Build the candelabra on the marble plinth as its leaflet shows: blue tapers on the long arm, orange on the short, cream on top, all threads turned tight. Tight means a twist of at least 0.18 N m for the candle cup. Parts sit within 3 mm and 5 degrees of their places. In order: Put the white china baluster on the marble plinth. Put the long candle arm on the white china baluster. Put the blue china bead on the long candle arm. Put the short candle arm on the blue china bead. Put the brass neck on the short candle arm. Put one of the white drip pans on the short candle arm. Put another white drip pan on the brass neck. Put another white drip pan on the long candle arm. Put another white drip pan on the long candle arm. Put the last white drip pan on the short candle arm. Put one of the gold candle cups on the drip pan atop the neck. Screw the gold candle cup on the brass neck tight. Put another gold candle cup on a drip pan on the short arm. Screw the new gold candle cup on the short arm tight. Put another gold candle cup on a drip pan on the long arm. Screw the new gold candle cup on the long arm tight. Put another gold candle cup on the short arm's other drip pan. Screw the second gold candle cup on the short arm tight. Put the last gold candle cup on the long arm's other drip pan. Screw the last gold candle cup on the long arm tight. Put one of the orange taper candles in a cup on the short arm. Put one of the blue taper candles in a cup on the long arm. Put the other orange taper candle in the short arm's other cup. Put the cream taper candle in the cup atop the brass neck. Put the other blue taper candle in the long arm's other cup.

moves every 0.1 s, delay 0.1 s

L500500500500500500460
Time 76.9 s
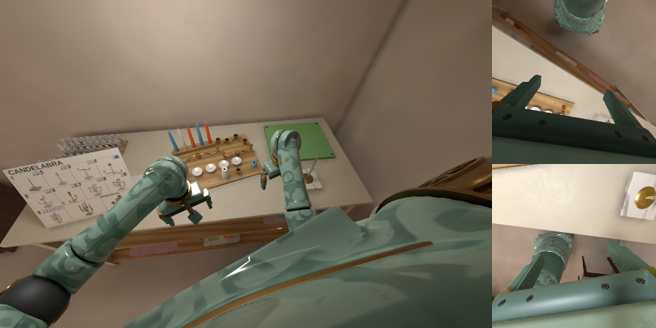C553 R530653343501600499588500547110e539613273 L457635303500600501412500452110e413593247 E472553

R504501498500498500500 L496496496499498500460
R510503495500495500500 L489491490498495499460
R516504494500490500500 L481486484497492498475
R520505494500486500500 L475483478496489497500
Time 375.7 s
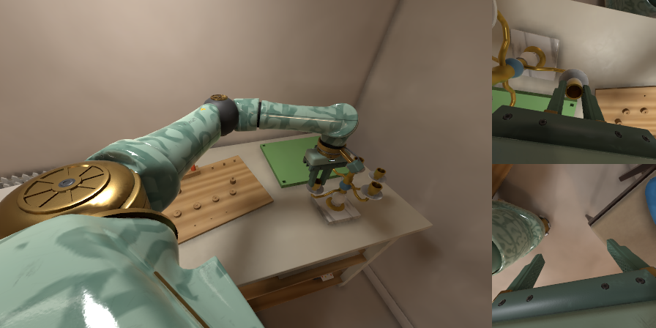C541 R611658191500600500597500475110e545618168 L557606348500600500402500480028e485548349 E550541

L500502500500523500500
L500503500500546499500
L500503500500555499500
L500503500500556500500
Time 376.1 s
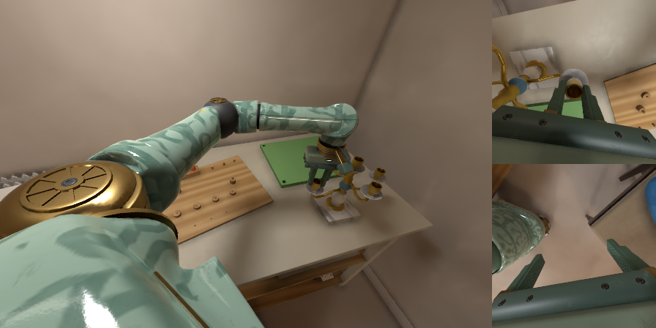C541 R611658191500600500597500475110e545618168 L557606348500600500406500533028e484551348 E550541

L500503500500556500500
L500503500499556499500
L500503501499556500500
L500503501500556500500
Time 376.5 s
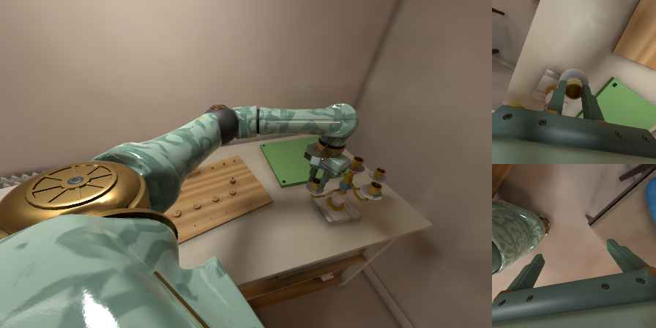C541 R611658191500600500597500475110e545618168 L557606348500600500461500592027e485555348 E550541

L500503501499556500500e500515497
L500503501499556500500
L500503501499556499500
L500503501499556499500
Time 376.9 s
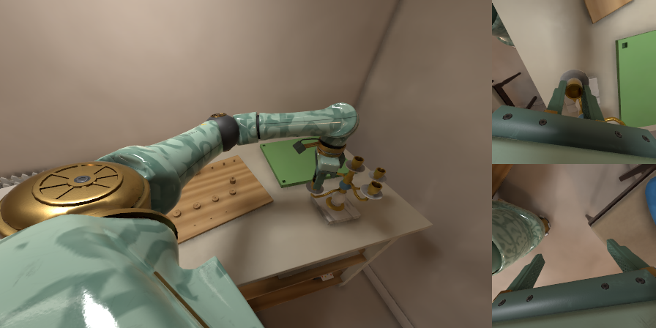C541 R611658191500600500597500475110e545618168 L557605348500600500542500591028e485560347 E550541

L500503501500556500500
L500503501500556500500
L500503502500556500500
L501503502500556500500e503516493
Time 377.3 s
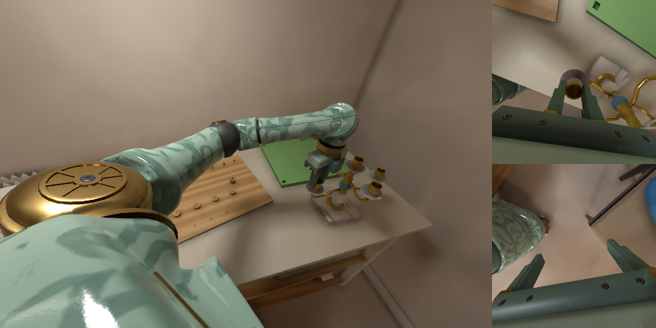C541 R611658191500600500597500475110e545618168 L557605348500600500592500539027e485563346 E550541

L501503502500556500500
L501503502500556499500
L501503501500556499500
L501503501500557500500
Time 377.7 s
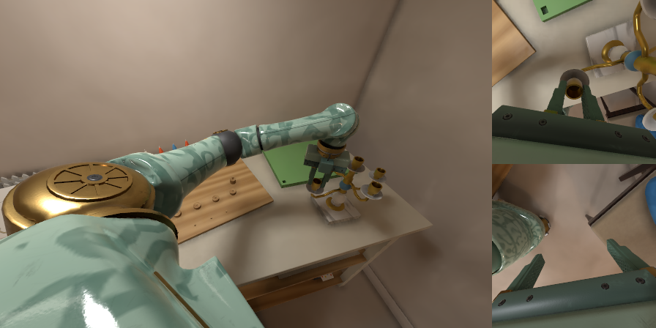C541 R611658191500600500597500475110e545618168 L557606348500600500586500449027e487569343 E550541

L501503501499557499500
L501503501499556499500
L502503501499556499500
L502503501499552499500e501502499
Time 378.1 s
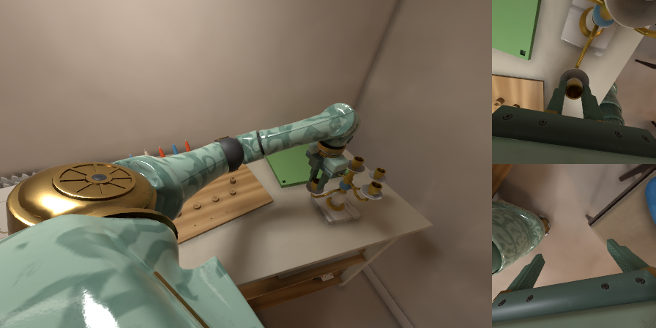C541 R611658191500600500597500475110e545618168 L557606348500600500530500404027e488572341 E550541

L502503501499533500500
hold
hold
hold
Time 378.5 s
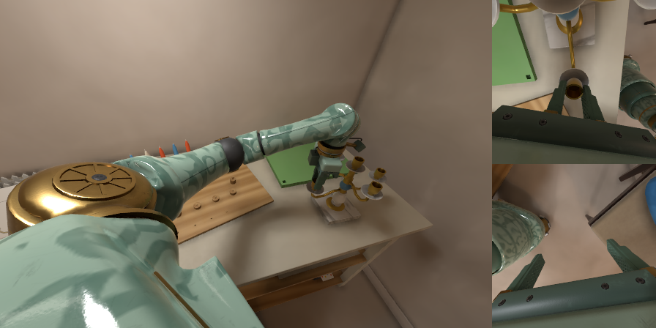C541 R612658191500600500597500475110e545618168 L557606348500600500491500400027e488572341 E550541

L501503500500501500511
hold
hold
L500499500
L499499500500487499500
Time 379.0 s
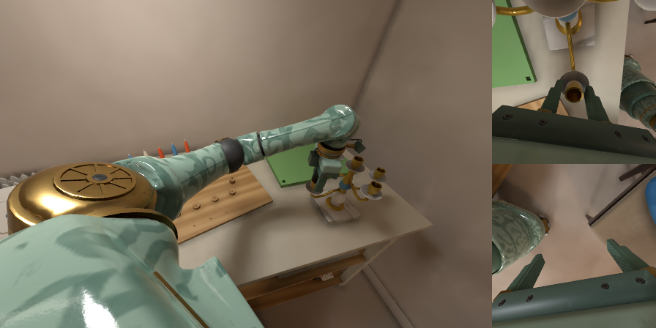C541 R611658191500600499597500475110e545618168 L557607348500600500490500401038e488572341 E550541

L500499500500465500500
L500499501500451500500
L499500500500446500500
L499500500500445500500
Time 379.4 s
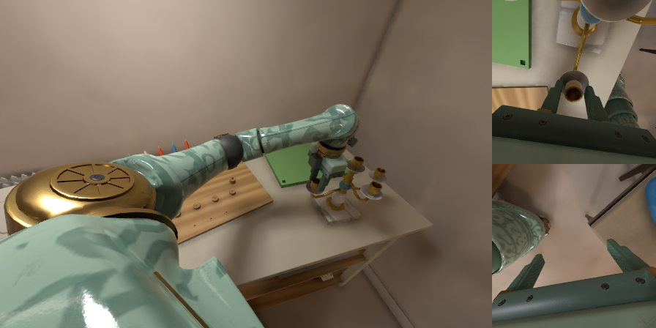C541 R611658191500600499597500475110e545618168 L557606348500600500543500410038e486568343 E550541

L499499500500445500500
L499499500500446500500
L500499500500446500500
L500499499500445500500e500491503
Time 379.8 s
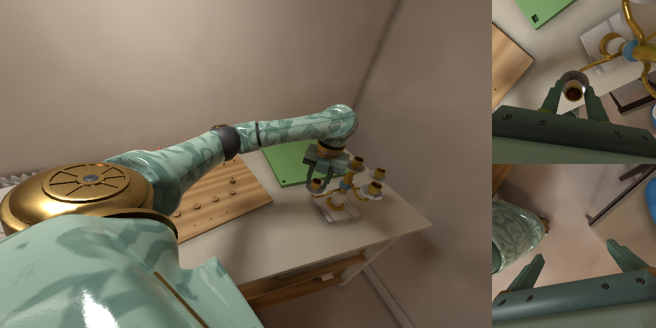C541 R611658191500600499597500475110e545618168 L557606348501600500595500470038e485563345 E550541

L499500499500445501500
L499500500500446500500
L500500500500446500500
L500499500500445500500
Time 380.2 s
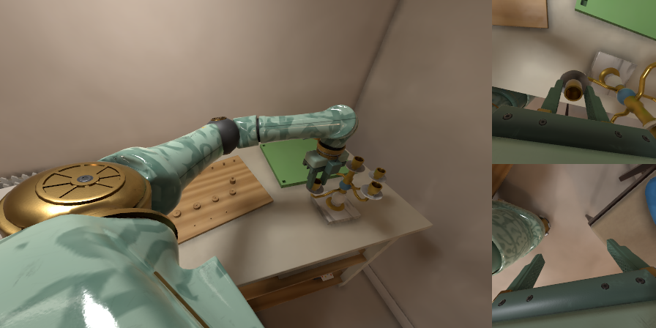C541 R611658191500600499597500475110e545618168 L557607348501600501587499550038e484559347 E550541

L500499500500445500500
L499499500500446500500
L499499500500446500500
L500500500500445500500
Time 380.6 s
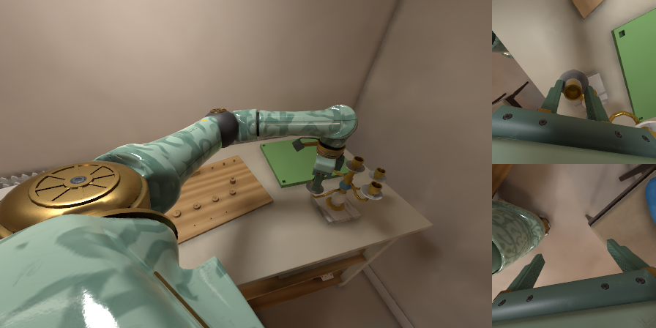C541 R611658191500600499597500475110e545618168 L557606348501600501522499597038e484554348 E550541

L500500499499445500500
L500499499499446500500e500494501
L499499500500446501500
L499499500500445501500
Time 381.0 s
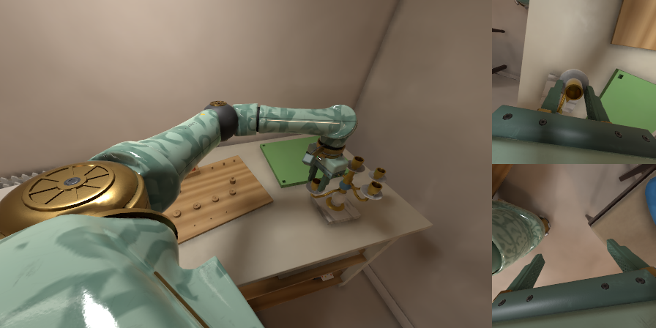C541 R611658191500600499597500475110e545618168 L557606348501600500452500588038e484552348 E550541

L500499500500445500500
L500500500500445500500
L500500500500446500500
L500499499500458500500
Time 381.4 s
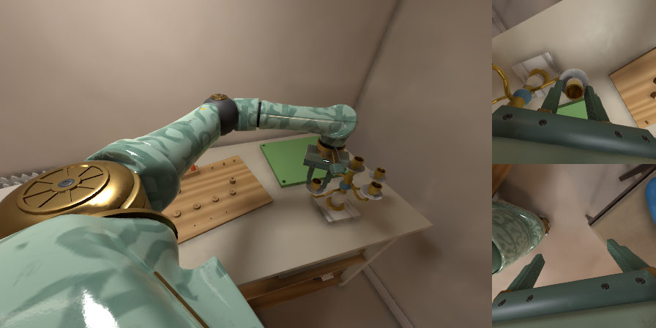C541 R611658191500600499597500475110e545618168 L557607348500600500403500524038e484547349 E550541

L500499499500480500500
L499500500500495500500
hold
L500499500
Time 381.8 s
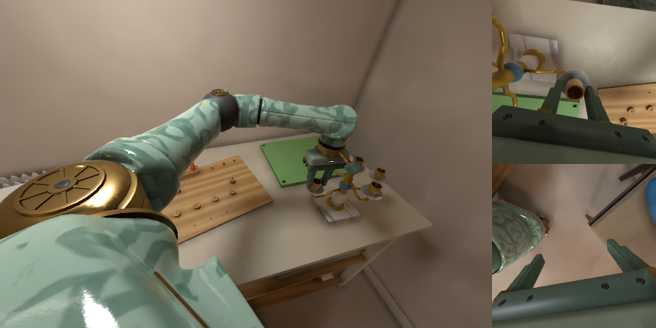C541 R611658191500600499597500475110e545618168 L557607348500600500401500486038e485545349 E550541

hold
hold
L500499499
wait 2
L500499500
hold
L500499500500500500479
hold
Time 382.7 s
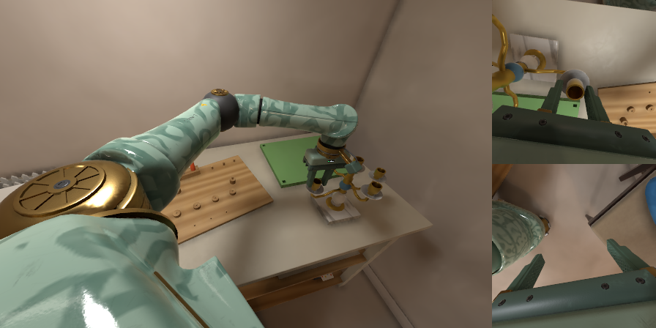C541 R611658191500600499597500475110e545618168 L557606348500600500401500486038e485545349 E550541

hold
hold
L501500500500504500500
L501500500500523499500
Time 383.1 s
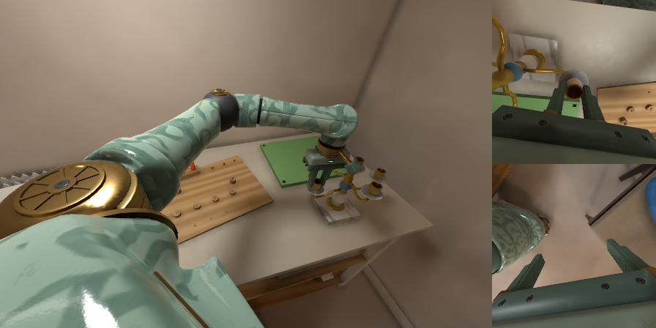C541 R611658191500600499597500475110e545618168 L557606348500600500401500488028e485545349 E550541

L501500500500544499500
L501500500500554500500
L501500500500556499500
L501500500500556499500
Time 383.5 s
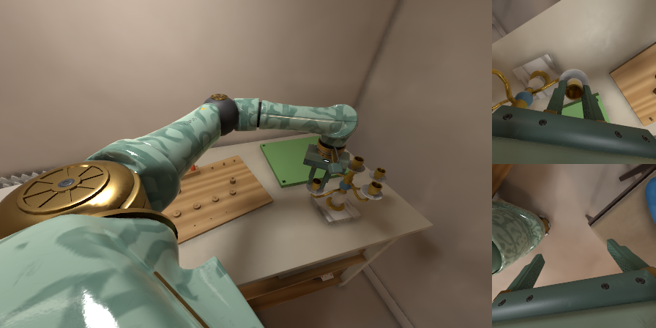C541 R611658191500600500597500475110e545618168 L557606348500600500413500549028e485548349 E550541

L501500500500556499500
L500500500499556499500
L500500500499556500500
L500500500500556500500
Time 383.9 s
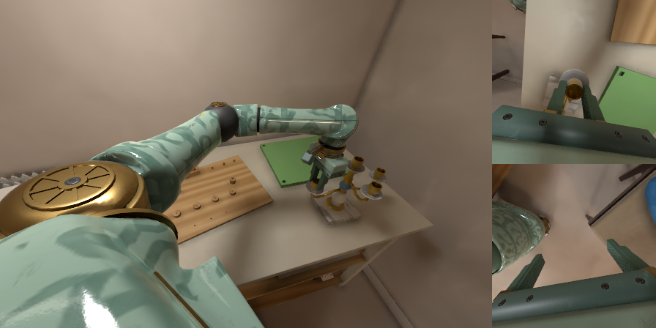C541 R611658191500600500597500475110e545618168 L557606348500600500478500598028e484552348 E550541

L500500500499556499500
L500500500499556499500
L500500501499555500500
L500500501500555500500
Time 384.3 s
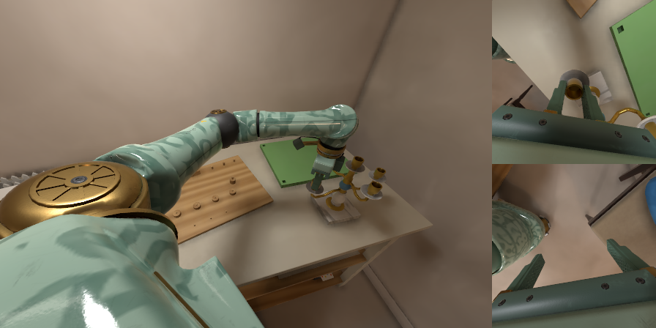C541 R611658191500600500597500475110e545618168 L557606348500600500566500575028e485557347 E550541

L500500501500556500500e501514496
L501500501499556500500
L501500501499556500500
L501500501499556499500
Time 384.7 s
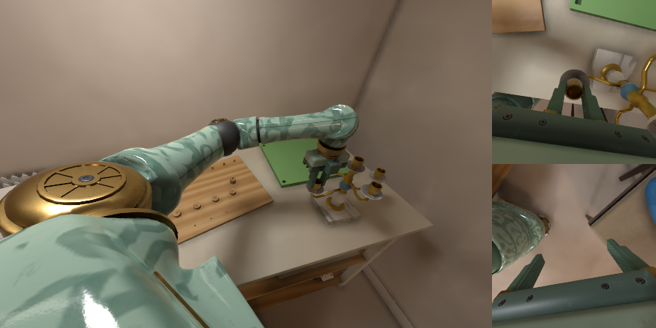C541 R611658191500600500597500475110e545618168 L557606348500600500600500501028e486562346 E550541

L501500501500555499500
L501500501500555499500
L502500501500556499500
L502500501500556499500
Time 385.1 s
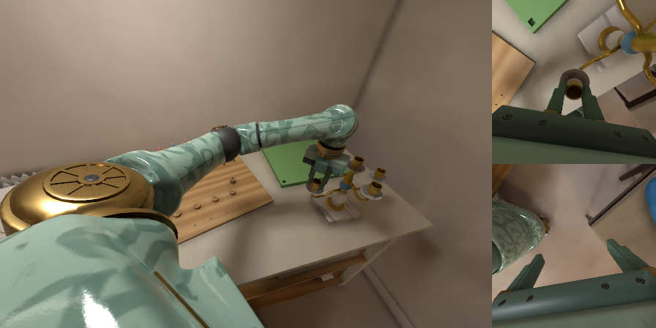C541 R611658191500600500597500475110e545618168 L557606348500600500568500427028e486566344 E550541

L502500501500555499500e504514493
L502500500499556499500
L502500500499552499500
L502500500499532499500
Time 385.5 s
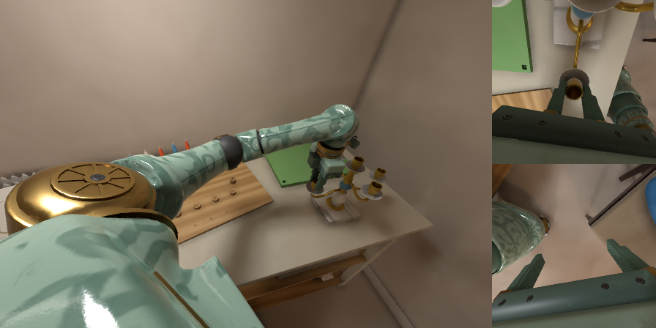C541 R611658191500600499597500475110e545618168 L557606348500600501493500400028e488571341 E550541

L502500500499512499500
hold
hold
L502500500499499499510
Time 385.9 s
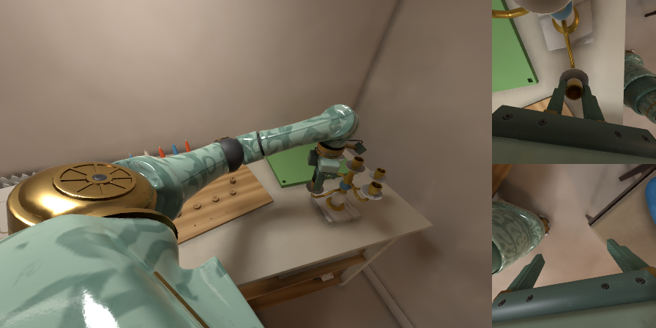C541 R611658191500600500597500475110e545618168 L557606348500600501482500402028e488572341 E550541

hold
hold
L500500499
L499499499500496500500
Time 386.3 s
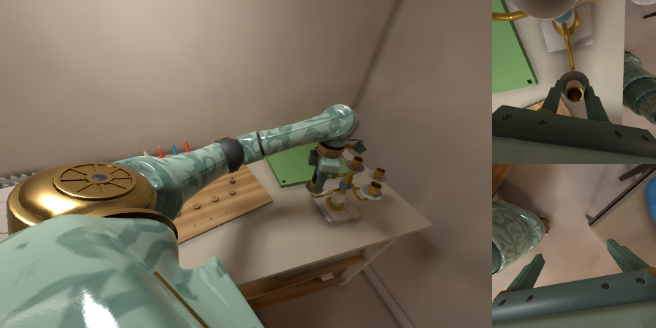C541 R611658191500600499597500475110e544618168 L557607348500600500483500401038e487572341 E550541

L500499500500477500500
L500500500501456500500
L499500500501446500500
L500499500500445500500e498491504
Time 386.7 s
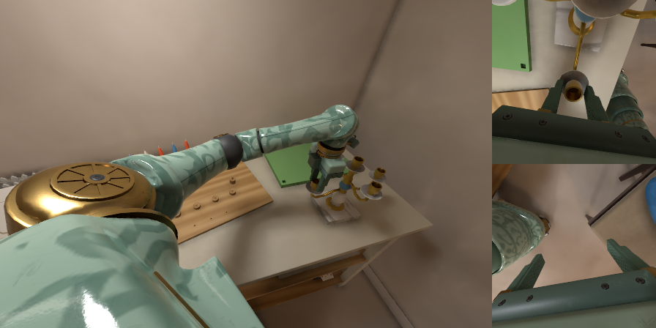C541 R611658191500600499597500475110e545618168 L557607348500600501537500407038e486569343 E550541

L500499500500445500500
L500500499500444500500
L499500499500444500500
L499499500500445500500
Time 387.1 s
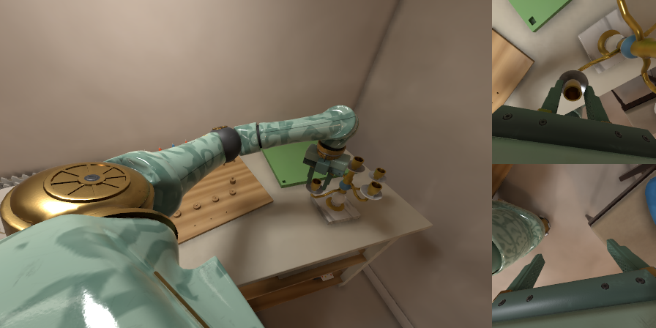C541 R611658191500600499597500475110e545618168 L557607348501600500594500466038e485564345 E550541

L500499500500445501500
L500499500500445501500
L500499500500444500500
L499499500500444500500e498495502
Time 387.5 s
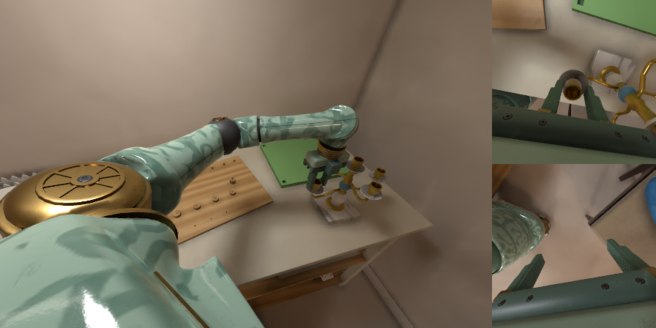C541 R611658191500600499597500475110e544618168 L557607348500600500588500547038e485559346 E550541

L499500500500445500500
L500500500500445500500
L500499499500445500500
L500499499500444500500
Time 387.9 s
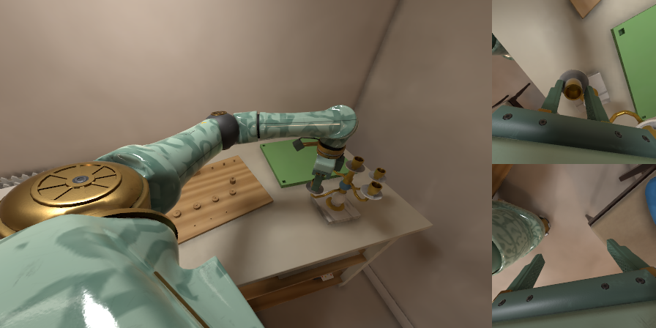C541 R611658191500600499597500475110e545618168 L557607348500600500525500597038e484556347 E550541

L499499500500444500500
L499499501500445500500
L500499500500445501500
L500499499500444501500
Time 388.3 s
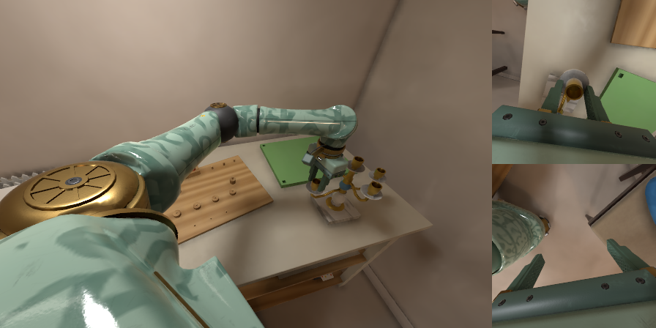C541 R611658191500600499597500475110e545618168 L557607348500600500445500583038e485551348 E550541

L500499499500445500500
L499500500500445500500
L499500500500445500500
L500499500500448500500
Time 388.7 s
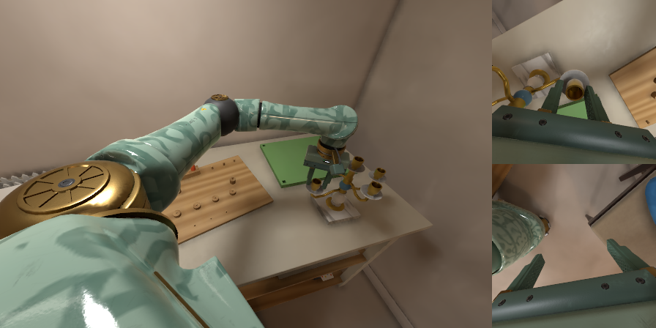C541 R611658191500600499597500475110e545618168 L557607348500600500401500515038e485547349 E550541

L500499500500467500500
hold
hold
hold
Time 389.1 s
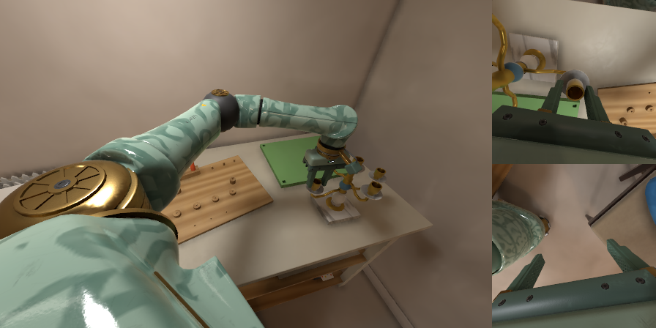C541 R611658191500600499597500475110e545618168 L557607348500600500401500486038e485545349 E550541

hold
hold
L499500500
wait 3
L500500499500500500480
hold
hold
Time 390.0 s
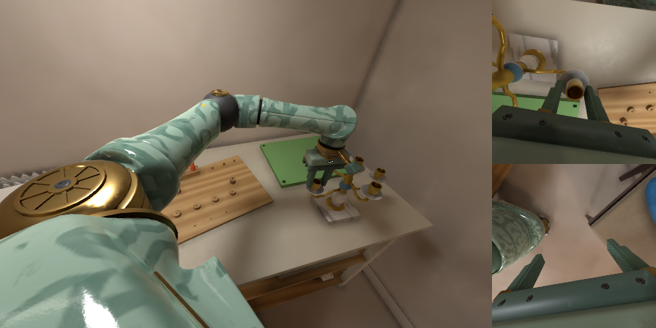C541 R611658191500600499597500475110e545618168 L557607348500600500401500486028e485545349 E550541

hold
L500499500500512499500
L500499500500534499500
L501500500500550499500
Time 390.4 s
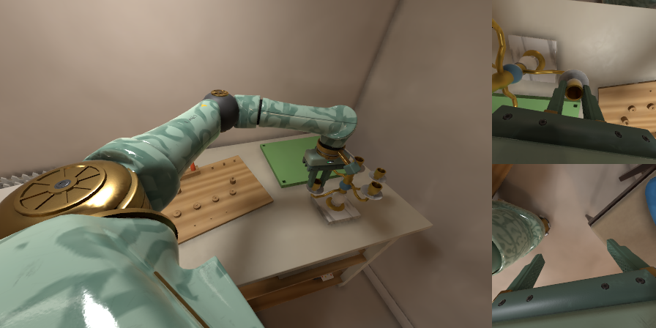C541 R611658191500600499597500475110e545618168 L557607348500600500400500500027e484547349 E550541

L501500500500555499500
L500500500500556499500
L500500500499556499500
L500500500499555499500
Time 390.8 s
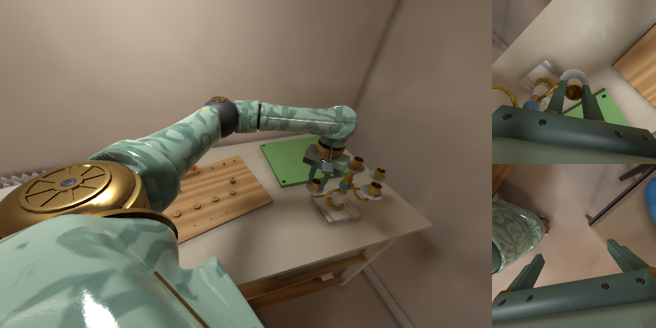C541 R611658191500600499597500475110e545618168 L557607348500600500425500566027e484550348 E550541

L500500500499555499500
L500500500499556500500
L500500500499556500500
L500500500499555500500
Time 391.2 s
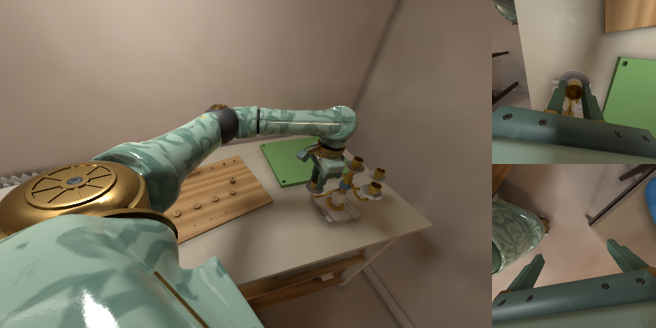C541 R611658191500600500597500475110e545618168 L557607348500600501499499600027e484554348 E550541

L500500500499555500500
L500500500499556500500
L500500501499556500500e501512497
L500500501499555500500
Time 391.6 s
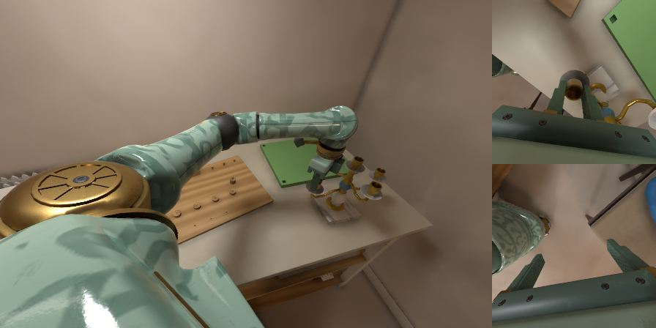C541 R611658191500600500597500475110e545618168 L557607348500600501580499560027e485560347 E550541

L500500501499555500500
L500500500499556500500
L501500500499556500500
L501500500499555500500e504512494
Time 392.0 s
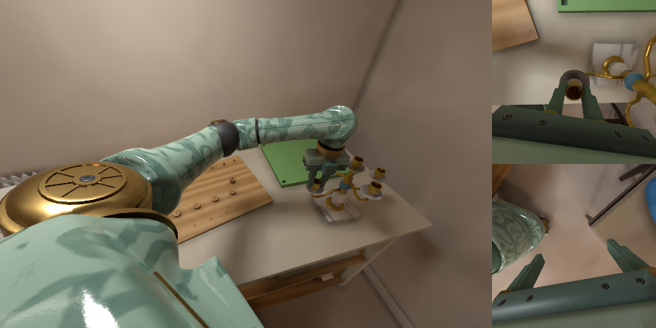C541 R611658191500600500597500475110e545618168 L557607348501600501600499491027e485563346 E550541

L501500500499555500500
L501500500499556500500
L501500500499556500500
L501500500499555500500
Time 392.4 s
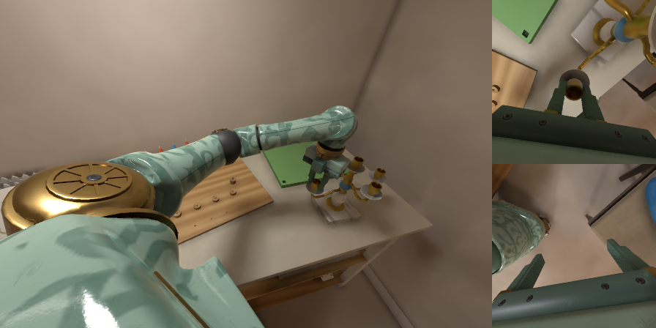C541 R611658191500600500597500475110e545618168 L557607348500600500551500414027e486569343 E550541

L502500500499555500500
L502500500499543500500e504511494
L502500500499521500500
hold
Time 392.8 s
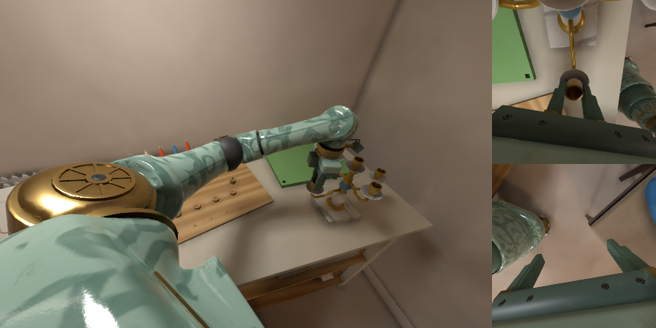C541 R611658191500600500597500475110e545618168 L557607348500600501488501401027e487572341 E550541

hold
L502500499499500500500
L502500499499500500511
hold
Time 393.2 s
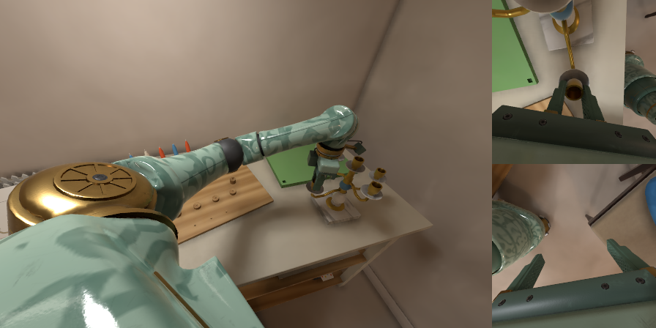C541 R611658191500600499597500475110e545618168 L557607348500600501483501401027e487572341 E550541

hold
hold
L499499500500487500500
L499499500500465500500
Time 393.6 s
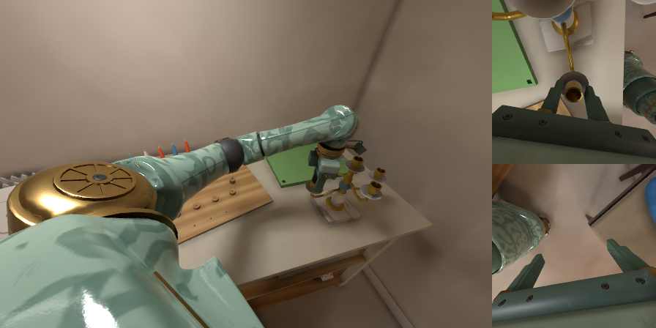C541 R611658191500600499597500475110e545618168 L557607348500600500485500401038e488572341 E550541

L499500500500450500500
L499500500500445500500
L499499500500444500500
L500499499500444500500e499492503
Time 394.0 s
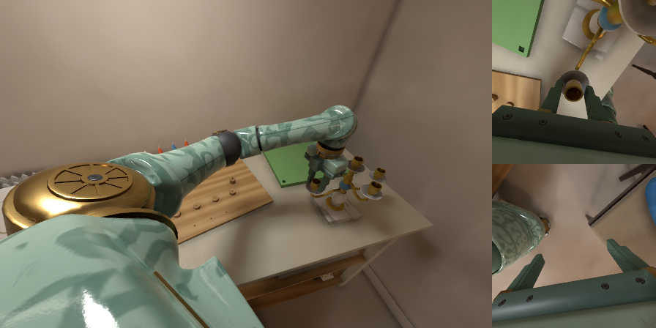C541 R611658191500600499597500475110e545618168 L557607348501600500564499423038e486567344 E550541

L500500500500445501500
L500500500500445501500
L500499500500445500500
L500499500501445500500
